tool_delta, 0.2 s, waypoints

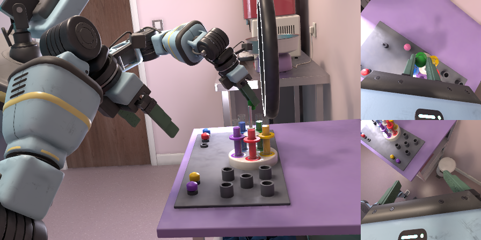R -76 204 740, 48 79 39, 63 0 -77, 110. L 185 295 1225, 50 86 12, 23 0 -97, 27. Camera 482, -3 26 96, 99 11 0

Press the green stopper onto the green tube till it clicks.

R500500500 L506507513500500500490
